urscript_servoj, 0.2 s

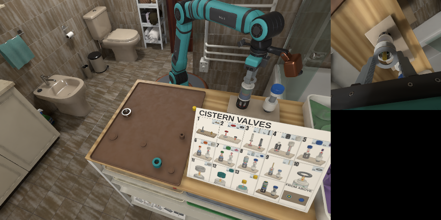R joints -18 11 74 0 95 -21, 727 220 203, 0 0 -100, -64 77 0, 49. Base. Camera 1304 -191 737, -67 2 -74, 15 98 -11
servoj([-0.3194, 0.1870, 1.2922, -0.0006, 1.6571, -0.3709])
rq_move(142)
set_base([0.000, 0.000, 0.0000])

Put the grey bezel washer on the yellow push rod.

servoj([-0.3206, 0.1875, 1.3009, -0.0025, 1.6512, -0.3698])
rq_move(164)
set_base([0.000, 0.000, 0.0001])
